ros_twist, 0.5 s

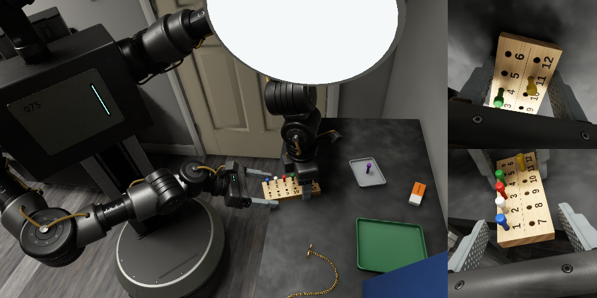R 461 344 19, 38 80 -47, 90 -43 0, 82. L 500 422 14, 0 0 -100, 91 -43 0, 60. Camera 879 117 654, -69 23 -69, 48 85 -20

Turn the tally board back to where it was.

right_twist: {linear: {x: -0.053, y: -0.107, z: 0.039}, angular: {x: 0.00, y: 0.00, z: 0.00}}
right_gripper: {position: 0.082}
left_twist: {linear: {x: -0.005, y: 0.006, z: 0.043}, angular: {x: 0.00, y: 0.00, z: -0.13}}
left_gripper: {position: 0.048}
